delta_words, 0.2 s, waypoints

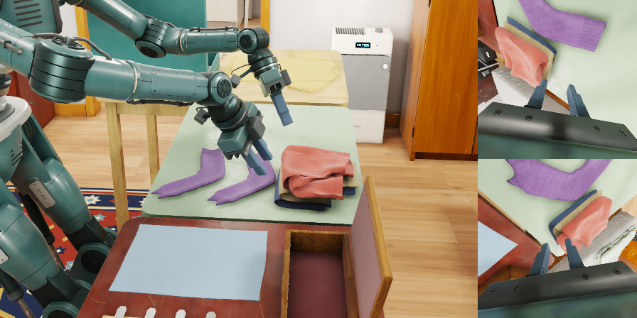R 48 561 1159, 48 84 24, 31 -41 86, 30. L 113 570 1413, 38 84 -39, -1 43 90, 39. Base. Camera 1414, 0 43 90, 100 0 0

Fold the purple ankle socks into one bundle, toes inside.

R down 1 L down 1 B469489503
